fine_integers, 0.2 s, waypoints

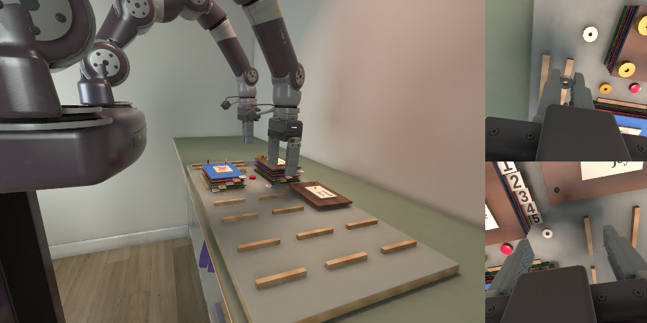R 483 -1 95, 0 1 -100, -3 -100 -1, 90. L 491 272 118, 5 1 -100, 0 -100 -1, 16. Base. Camera 185 -514 261, 33 91 -26, 94 -34 3
48311,-138,9491,-31354,428,49,8979,49099,27155,11782,-31273,48,-800,1612,0,0,0

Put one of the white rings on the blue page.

52483,-3808,9100,-31397,511,-72,8979,44341,24691,11779,-31344,57,-449,1424,6,-9,-1
